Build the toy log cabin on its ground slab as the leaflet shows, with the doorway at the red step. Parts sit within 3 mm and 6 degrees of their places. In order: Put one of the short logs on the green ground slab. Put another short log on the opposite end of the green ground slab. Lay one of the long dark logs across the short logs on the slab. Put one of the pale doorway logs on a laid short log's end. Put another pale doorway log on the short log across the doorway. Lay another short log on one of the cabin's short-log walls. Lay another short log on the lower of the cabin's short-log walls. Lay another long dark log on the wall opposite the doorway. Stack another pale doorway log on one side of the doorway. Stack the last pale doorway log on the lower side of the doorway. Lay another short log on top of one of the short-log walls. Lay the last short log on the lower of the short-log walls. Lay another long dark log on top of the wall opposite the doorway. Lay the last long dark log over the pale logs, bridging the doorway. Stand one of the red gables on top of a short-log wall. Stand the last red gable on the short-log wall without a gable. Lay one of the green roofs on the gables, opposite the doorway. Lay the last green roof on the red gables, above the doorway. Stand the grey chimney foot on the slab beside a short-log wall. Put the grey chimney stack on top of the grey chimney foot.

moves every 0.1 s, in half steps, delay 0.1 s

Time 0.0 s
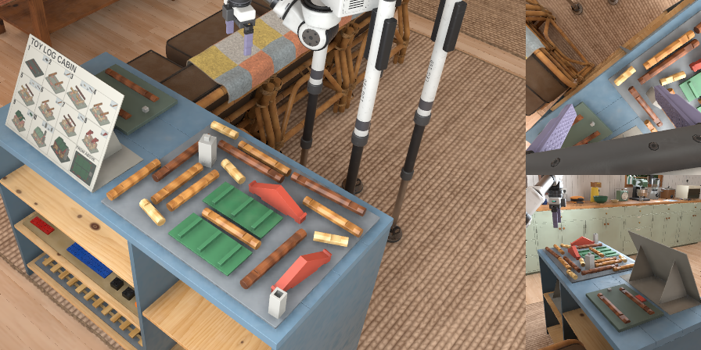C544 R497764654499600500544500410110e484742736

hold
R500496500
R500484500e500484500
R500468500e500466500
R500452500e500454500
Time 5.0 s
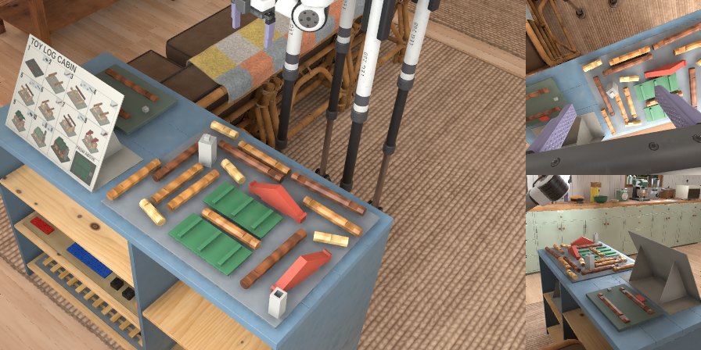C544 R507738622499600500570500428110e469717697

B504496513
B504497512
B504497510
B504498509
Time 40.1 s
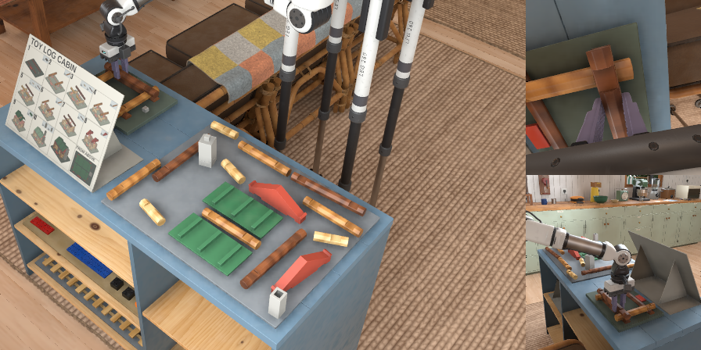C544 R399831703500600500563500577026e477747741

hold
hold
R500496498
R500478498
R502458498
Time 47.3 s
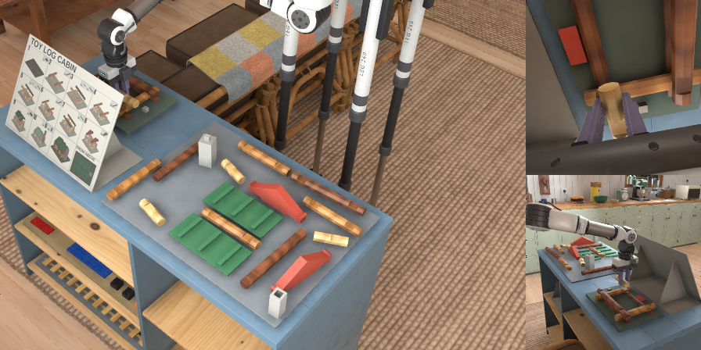C544 R404823663501600500563500578025e467742724

R485520503
R496508499
hold
hold
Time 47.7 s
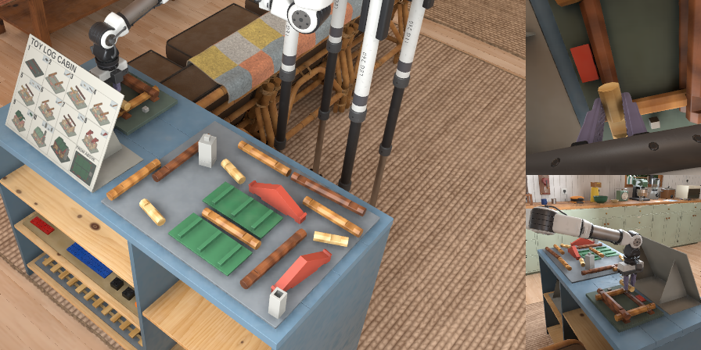C544 R399826664500600500563500578025e466745721

R500510498
R501520496
R501522496
R498516500
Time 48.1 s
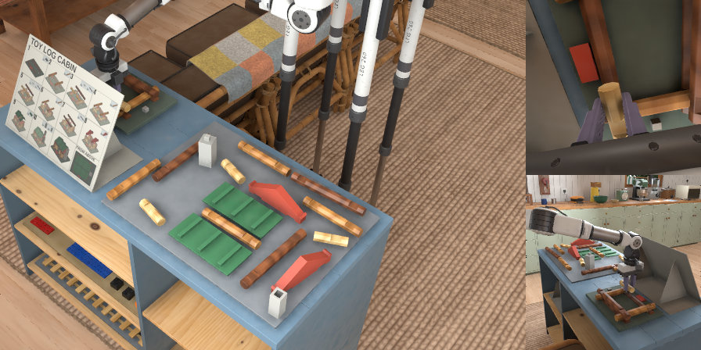C544 R399829663500600500563500578025e465747720

R500514500
R500514500
hold
R500506500
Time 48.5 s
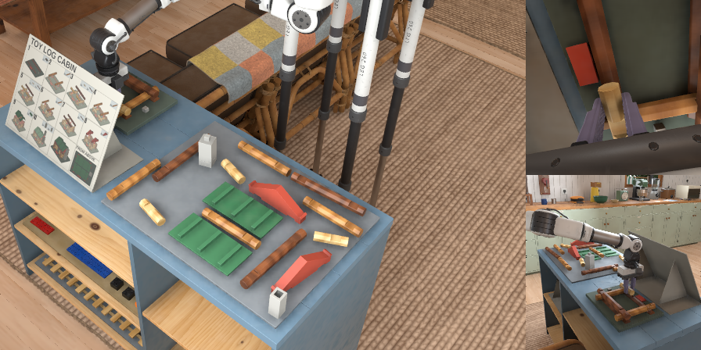C544 R399831664500600500563500578025e465748720

hold
hold
R500504500
R500500502
hold
R500500502500500500513
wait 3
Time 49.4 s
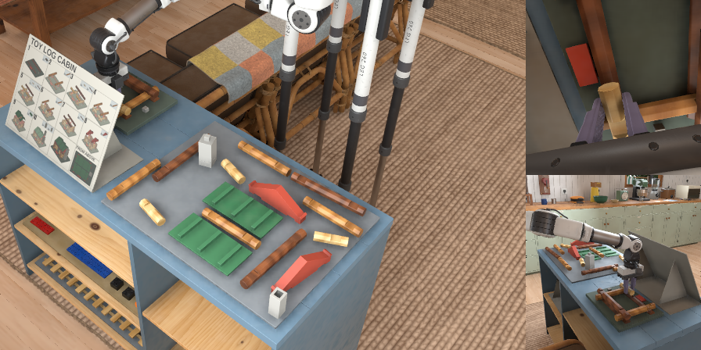C544 R399831664500600500563500578033e465748720

R500496500
R500478500
R502458498
R513448494e508476512
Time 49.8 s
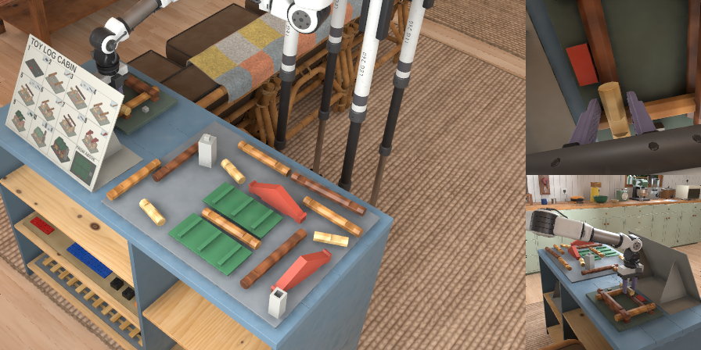C544 R399829664500600500563500578038e465747720

R529452487500502500500
R556470471
R579486455500504500500
R593498443
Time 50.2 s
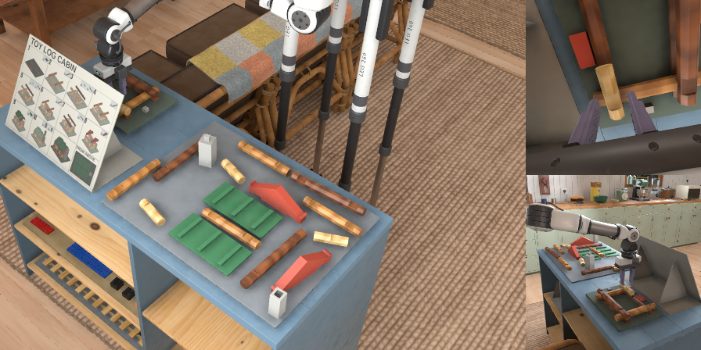C544 R405820661500600500564500577038e467741723

R596502438500504500500
R593504433500504498500
R590504428500506498500
R585504421
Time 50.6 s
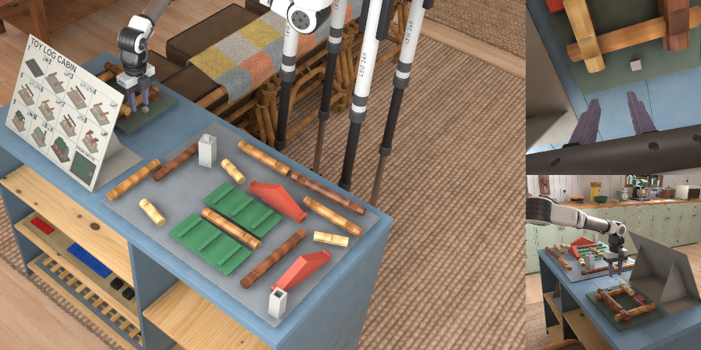C544 R424821648499600500566500575038e468736723

R582506417500504498500
R574506412500504498500
R567506408500506500500e479508433
R558506403500506500500
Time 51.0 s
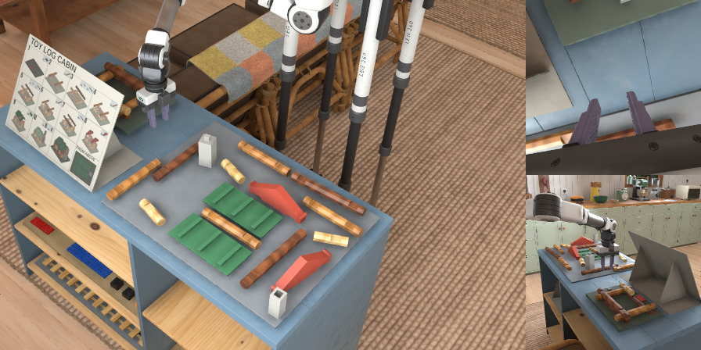C544 R442822628500600500569500572038e463735709

R551506397500506500500
R541506392
R533506390500504500500
R522506388500506500500
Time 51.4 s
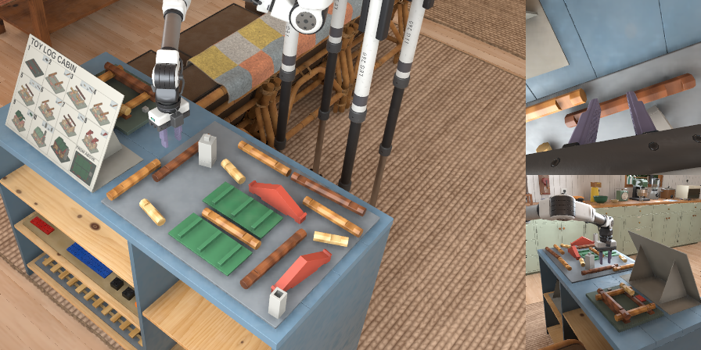C544 R451823606500600500571500570038e460738689

R512506386500506500500
R504506385500504500500
R496506384500504500500
R488506384500504500500
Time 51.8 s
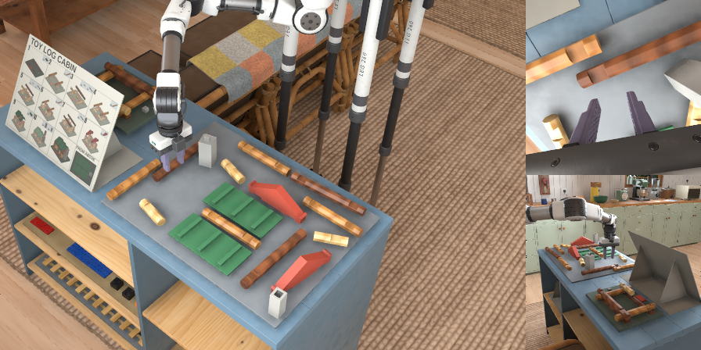C544 R453824585500600501574500567038e461741672

R479506387498504502500
R473506390498504502500
R468506393500504502500
R472510414
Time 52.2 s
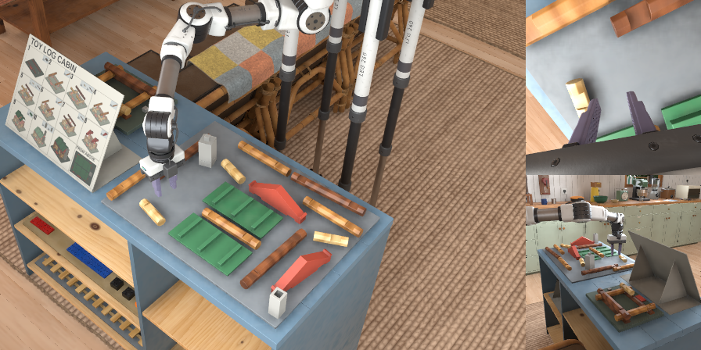C544 R450825562500600500576500565038e467748648

R478512439498502502500
R485508471498502502500
R492502490
R496500499
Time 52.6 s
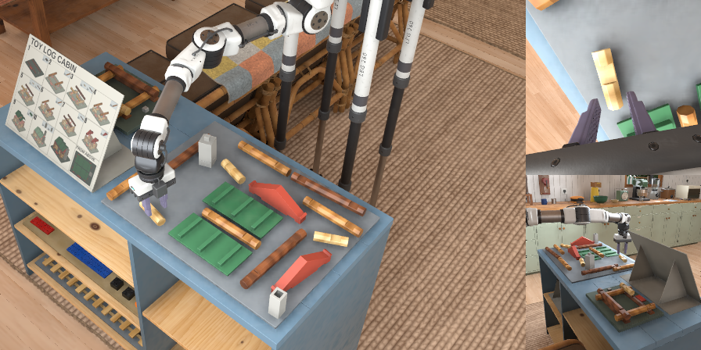C544 R446827548500600500577499564038e477755632

hold
R498504500
R500522502
R502542502
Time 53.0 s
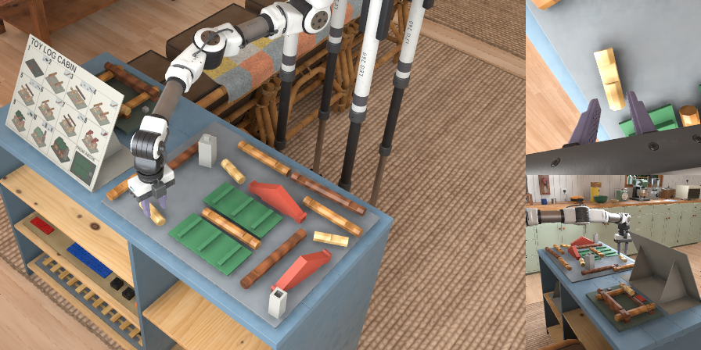C544 R445827548500600500577500564038e477755632

R502546502
R500536500
R500520500
R500508500
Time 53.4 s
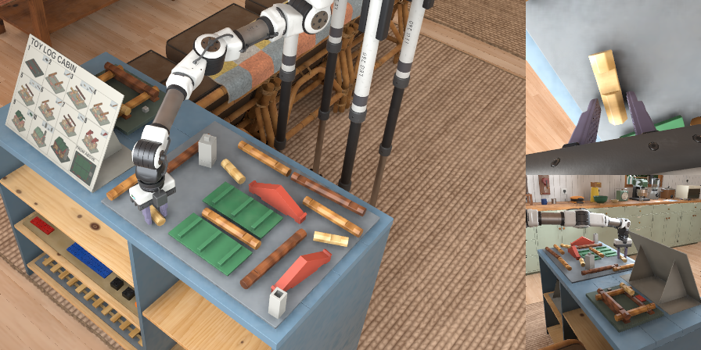C544 R445835549500600500577500564038e478759631

hold
R500500500500500500462
hold
hold
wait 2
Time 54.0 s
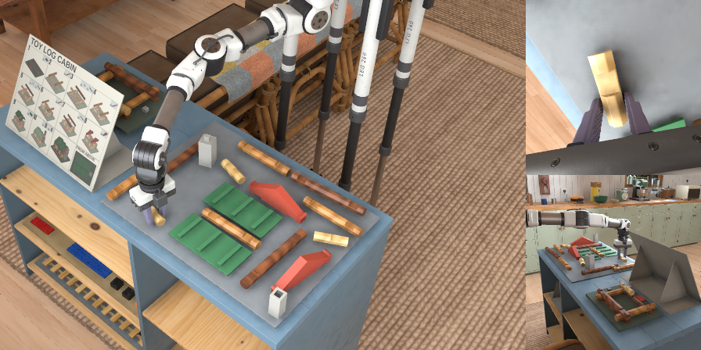C544 R445836549500600500577500564025e478760631

hold
R500498500
R500488500
R500476500
R500458500
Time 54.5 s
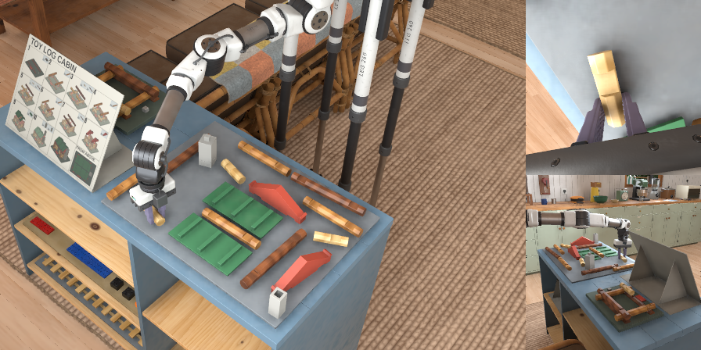C544 R445835549500600500577500564025e478760631

R500450500
R498456500
R500472500
R500488500
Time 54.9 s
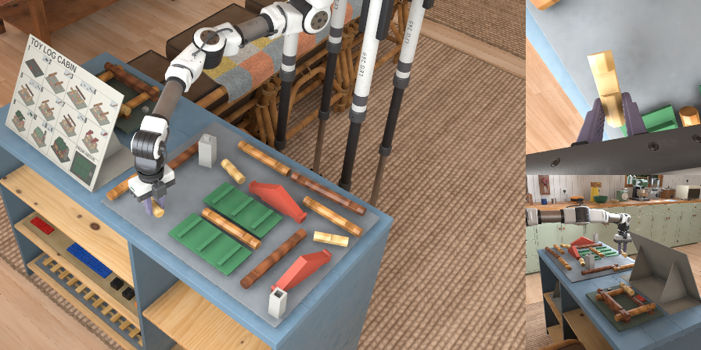C544 R445826549500600500577500564025e477755632

hold
R500498500
hold
R502500502
R509498520500498500500
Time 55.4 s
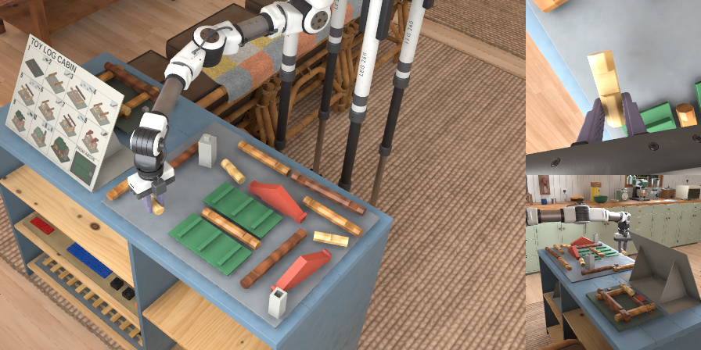C544 R445824549500600500577500564025e477754633

R517496544
R525494576500498500500
R533494599
R533494613500496498500
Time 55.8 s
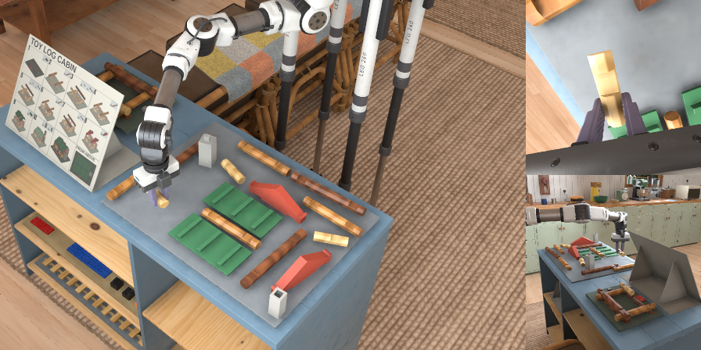C544 R449824557499600500576501564025e470749643

R526494616500496498500
R518494619500496498500
R510494617500496498500
R498492617500496498500
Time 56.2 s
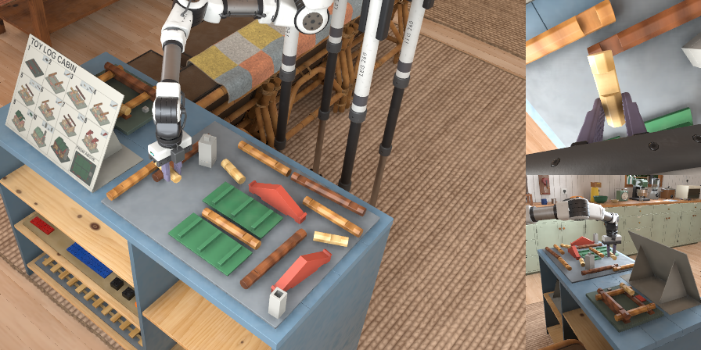C544 R454823580499600499575501566025e462741667

R487492618500496498500e493484610
R476494616500496498500
R464494613500496500500
R450492609502496500500
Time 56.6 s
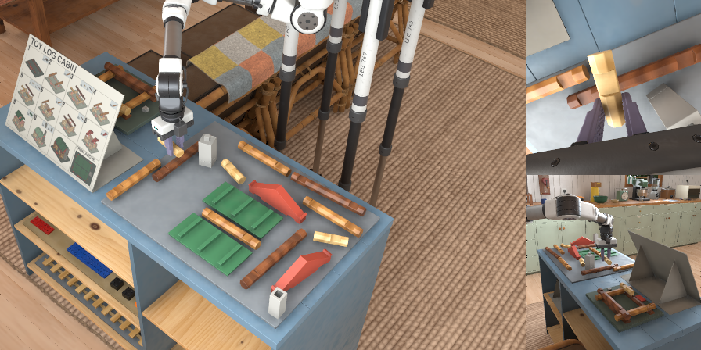C544 R453822604500600499573501569025e460737691

R443492604502496500500
R436492598500494498500
R429494593
R420494587500496500500
